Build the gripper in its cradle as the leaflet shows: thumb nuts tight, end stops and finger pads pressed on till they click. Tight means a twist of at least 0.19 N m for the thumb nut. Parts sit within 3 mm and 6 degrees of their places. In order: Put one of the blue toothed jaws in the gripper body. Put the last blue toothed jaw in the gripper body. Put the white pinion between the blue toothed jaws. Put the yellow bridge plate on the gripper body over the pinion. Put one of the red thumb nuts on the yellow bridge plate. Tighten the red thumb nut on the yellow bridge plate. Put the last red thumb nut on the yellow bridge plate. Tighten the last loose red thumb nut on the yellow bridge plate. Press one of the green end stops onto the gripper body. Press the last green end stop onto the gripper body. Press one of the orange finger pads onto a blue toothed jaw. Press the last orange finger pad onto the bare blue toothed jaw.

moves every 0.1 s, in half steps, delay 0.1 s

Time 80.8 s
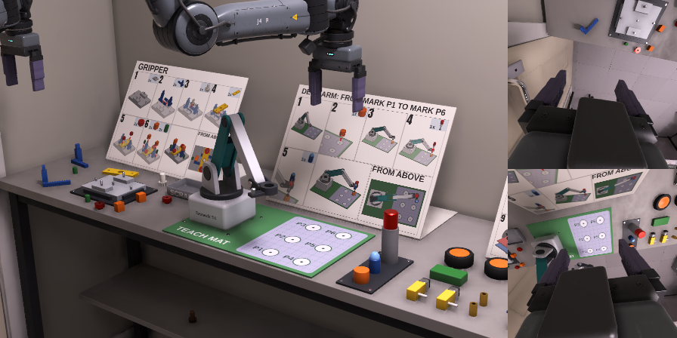C519 R541609663500600500578500438094e467555610 L357609731500600500578500438094e329562646

hold
B499498494
B496492479
B492485462
B489480449
B488479444
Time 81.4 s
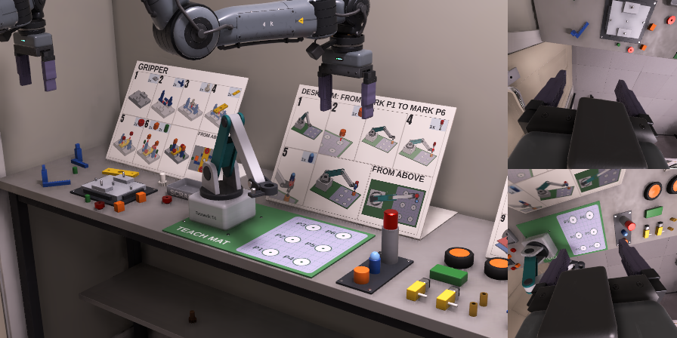C519 R546609645500600500573500432094e468555601 L368609728500600500573500432094e332562646

B490481449
B493486462
B496493481
hold
hold
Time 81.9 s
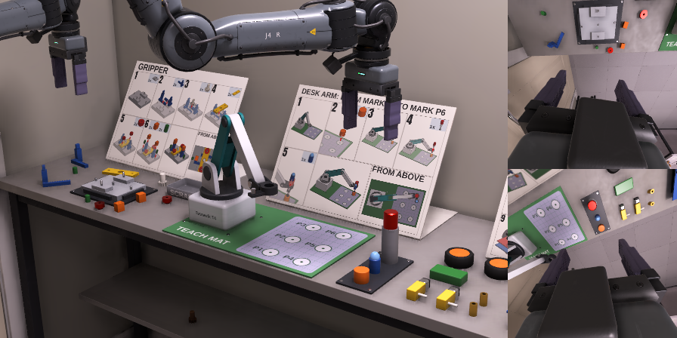C519 R551609613500600500563500422094e468555578 L387609720500600500563500422094e341562644

hold
hold
hold
hold
R500502500 L500502500
R500510500e500510500 L500510500e500510500
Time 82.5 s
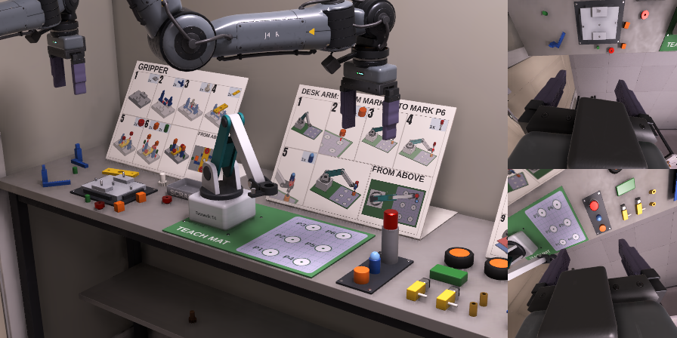C519 R551609615500600500563500422094e468555579 L386609721500600500563500422094e341562644

R500522500e500524500 L500522500e500524500
R500534500e500536500 L500534500e500536500
R500544500e500540500 L500544500e500540500
R500552500e500542500 L500552500e501540498
R500548500e500540500 L500548500e501540498
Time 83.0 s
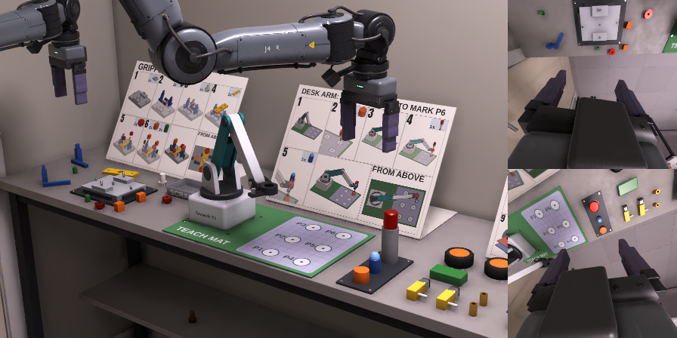C519 R551617615500600500563500422094e468562579 L386617721500600500563500422094e341569644

R500540500e500540500 L500540500e500540500
R500538500e500540500 L500538500e500540500
R500538500e500540500 L500538500e500540500
R498542499e500540500 L500542500e500540500
R500540500e500540500 L500540500e500540500
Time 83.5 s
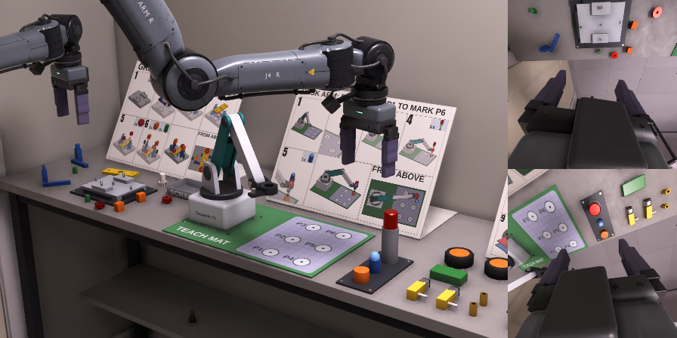C519 R551629615500600500563500422094e468573579 L386629721500600500563500422094e341580643

R500538500e500540500 L500538500e500540500
R500538500e500540500 L500538500e500540500
R500540500e500540500 L500540500e500540500
R500534500e500540500 L500534500e499540502
R500522500e500536500 L500522500e497536503
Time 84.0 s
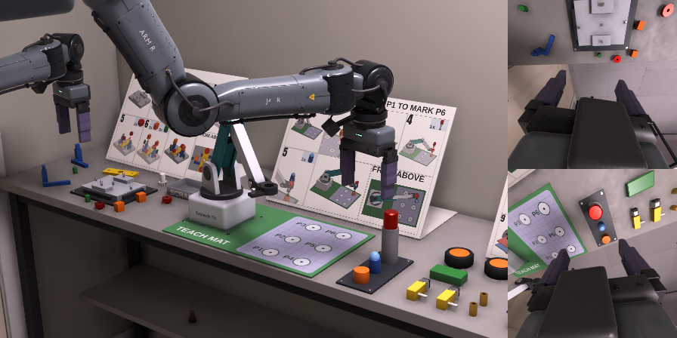C519 R551640615500600500563500422094e468584579 L387640721500600500563500422094e341591643

hold
hold
hold
hold
hold
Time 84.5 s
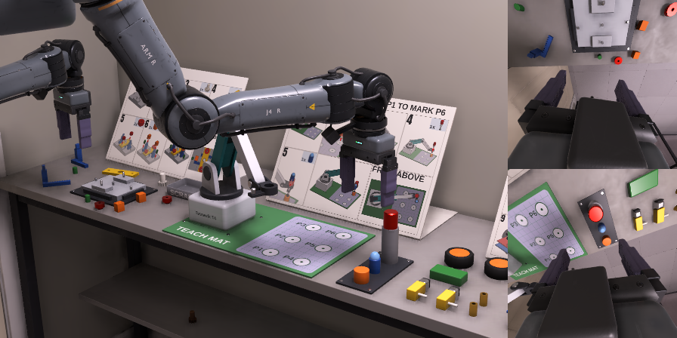C519 R551642615500600500563500422094e468589579 L387643721500600500563500422094e341595644

L497504512502506501460
L494506530501516503460
L488510554502530505460
L485512576506542507500
L480516592508550508460
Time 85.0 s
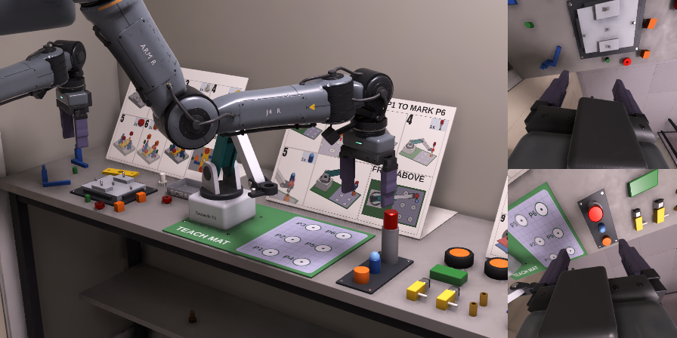C519 R551643615500600500563500422094e468589579 L385645730497600502549503413077e343596648

L480516598507554509462
L479516600504554511500
L478518602503554512500
L479518600505556513500
L479516600505556513500
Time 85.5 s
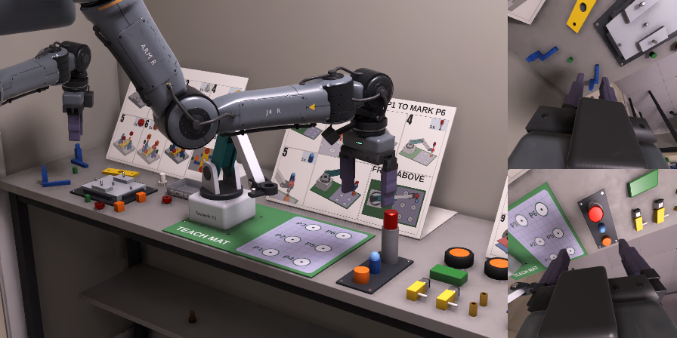C519 R551643615500600500563500422094e468589579 L379649754491599508504509400032e348597667

L479516600503554514500
L479516600500554515500
L480516598500554515500
L481516594500552515500
L482516584500544515500
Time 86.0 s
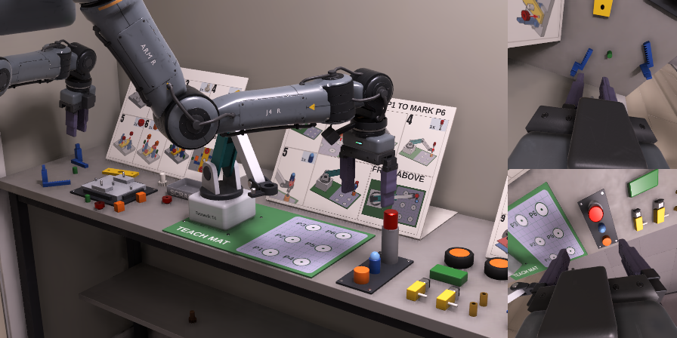C519 R551643615500600500563500422094e468589579 L373654784483597517448506415032e347592691

L486516568499536513500
L490528544499524506500
L495538522501514503500
L497536507
L499526502502500501500
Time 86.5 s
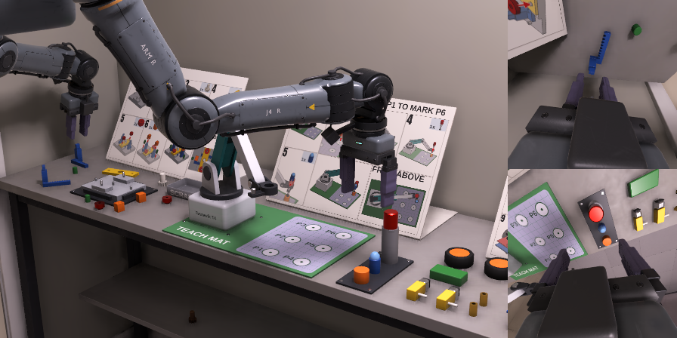C519 R551643615500600500563500422094e468589579 L370661798480596521428500430032e347583707

hold
hold
L500502500
hold
L500500500
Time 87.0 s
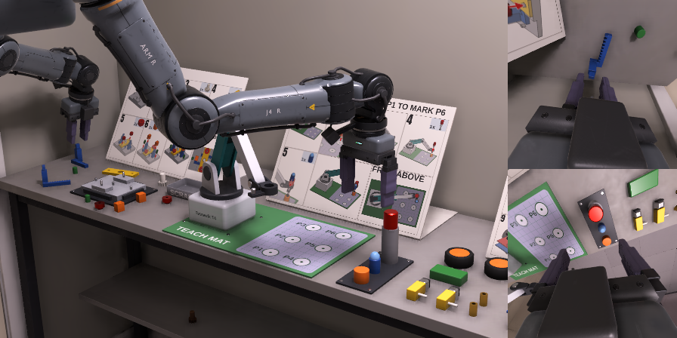C519 R551643615500600500563500422094e468589579 L370664798479596521428500430032e347582708

hold
hold
L503512499
L504524500
L504530500
L502534501
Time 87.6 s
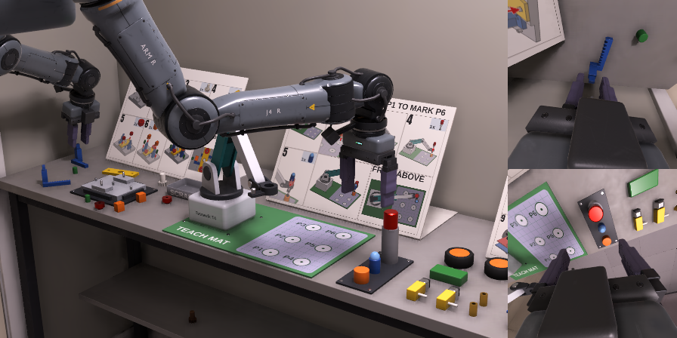C519 R551643615500600500563500422094e468589579 L371667798479596521428500430032e348582709

L500528500
L500520500
hold
hold
hold
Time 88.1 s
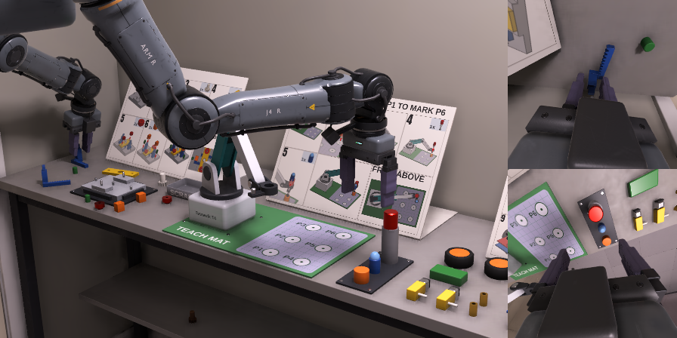C519 R551643615500600500563500422094e468589579 L371673798479596521428500430032e352580711

hold
L500500500500500500468
hold
hold
hold
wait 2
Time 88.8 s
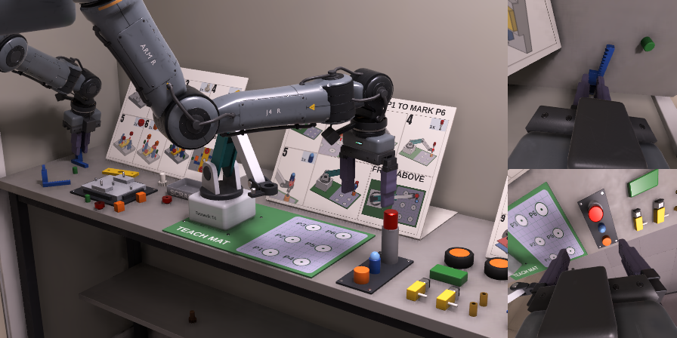C519 R551643615500600500563500422094e468589579 L371673798479596521428500430015e351580711

L502494496
L503480493
L511472474
L524472443497496501500e479536443
L539478414497494501500
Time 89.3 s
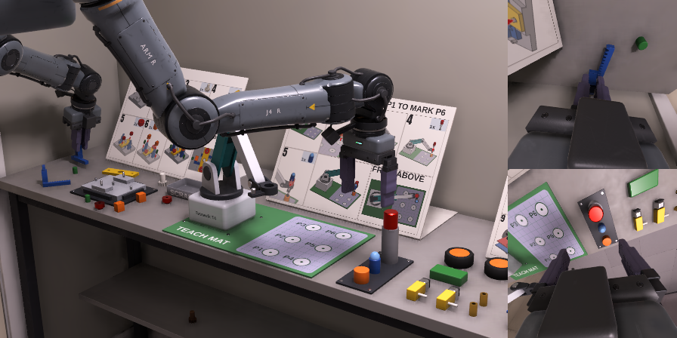C519 R551643615500600500563500422094e468589579 L372669795480595522428500430015e348583708

L550480393500494500500
L554478384500492500500
L553478381499492502500
L554478384499492502500
L553478386498492499500
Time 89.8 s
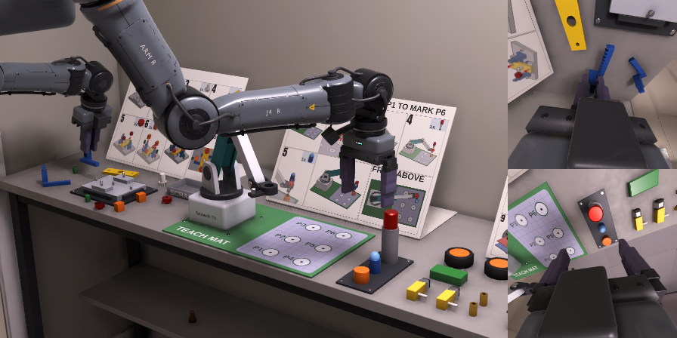C519 R551643615500600500563500422094e468589579 L385662767478595520433500426015e342592687

L549480397498494499500
L542484413500494500500
L529498436
L519518460497498501500
L509530478497498501500
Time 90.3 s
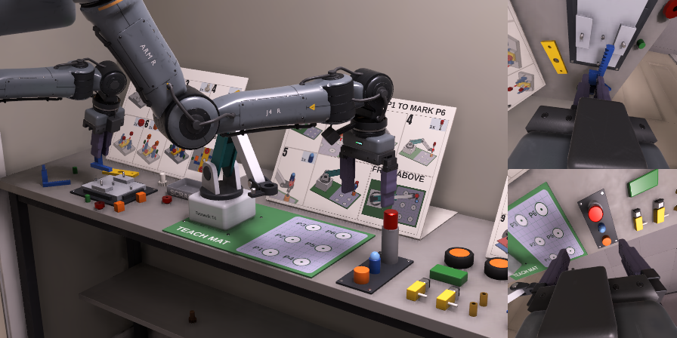C519 R551643615500600500563500422094e468589579 L397658742477595519437500422015e338595677

L506528492
L501518498
hold
L500502500
hold
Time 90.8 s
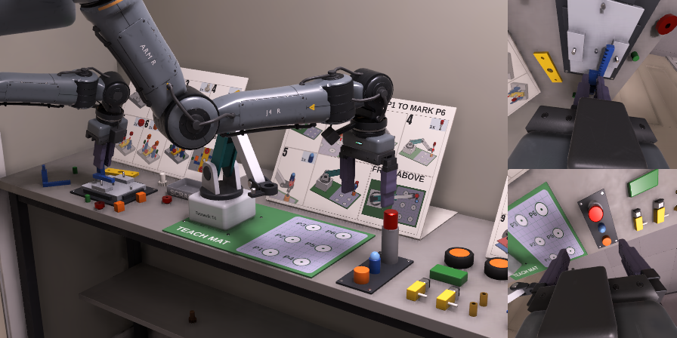C519 R551643615500600500563500422094e468589579 L398664739476596518438499422015e339595677

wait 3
L501504503500498500500
L503508503
L502510501
L501510498
L498510499
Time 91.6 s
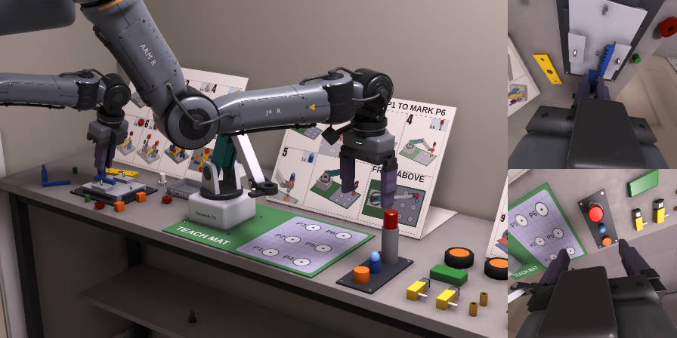C519 R551643615500600500563500422094e468589579 L398665739476596517439499421015e339595678

L500510500
L500510500
L500508500
hold
hold
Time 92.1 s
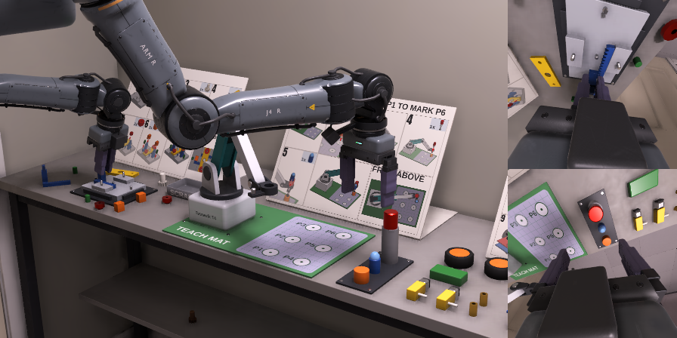C519 R551643615500600500563500422094e468589579 L398668739476596518439499421015e340595678

L500500500
hold
hold
hold
L500500500500500500514
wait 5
L500494500
L500480500
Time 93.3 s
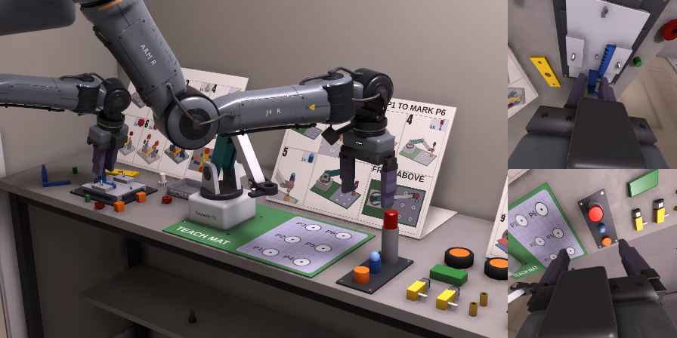C519 R551643615500600500563500422094e468589579 L398668739476596518439499421029e340595678

L498458499
L496426500
L489406504498504499500
L476402509494512498500
L457416514491520496500
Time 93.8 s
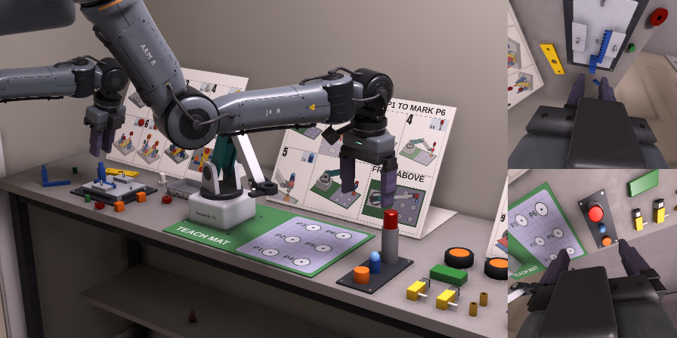C519 R551643615500600500563500422094e468589579 L397652740477596517437499422029e338595674

L435452520485528496500
L420490524483534493500
L415520526484538491500
L412542528484540491500
L412552528485540489500
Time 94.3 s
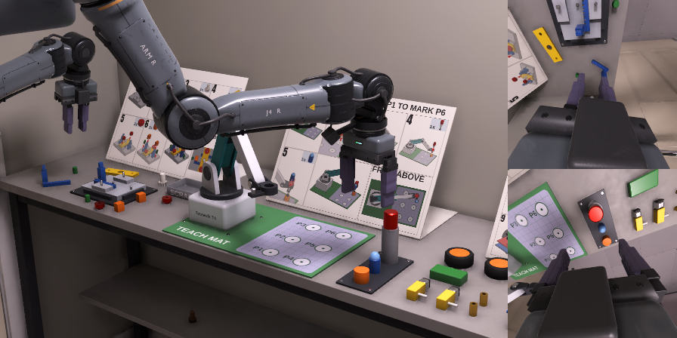C519 R551643615500600500563500422094e468589579 L379643745487599510418495442029e347598660

L417552525487538490500
L428546521489534489500
L443544517493526491500
L466548509496516494500
L483546504498508499500
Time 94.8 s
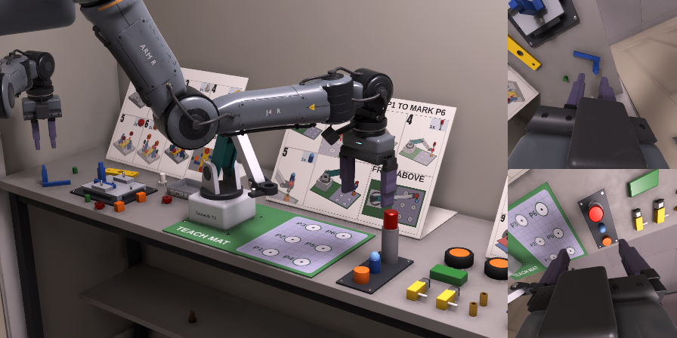C519 R551643615500600500563500422094e468589579 L358656752499600501404499472029e357598663

L495534502
L499522502
hold
hold
hold
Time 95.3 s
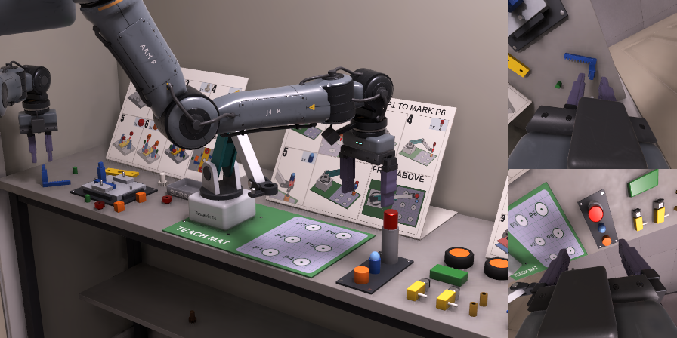C519 R551643615500600500563500422094e468589579 L356664752500600500403499475029e352598665

hold
L500514500501502498500
L502528501
L500534500
L500536500
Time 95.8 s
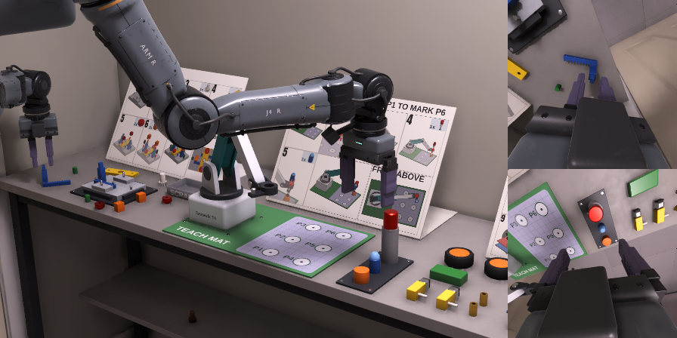C519 R551643615500600500563500422094e468589579 L356668752500600500403500476029e351598666

L500532500
L498522499
L500510500
hold
L500500500
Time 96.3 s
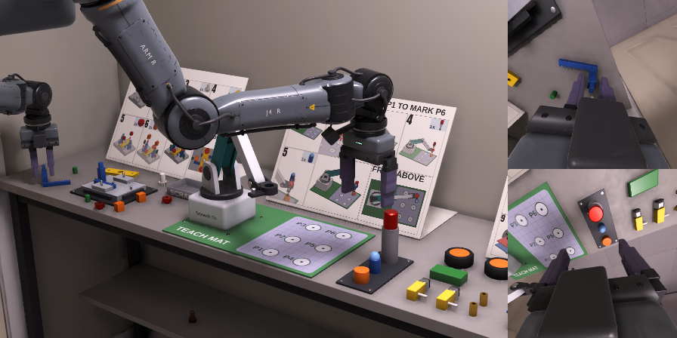C519 R551643615500600500563500422094e468589579 L356674752500600500403500476029e348597667

hold
L500500500500500500471
hold
hold
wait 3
L500498500
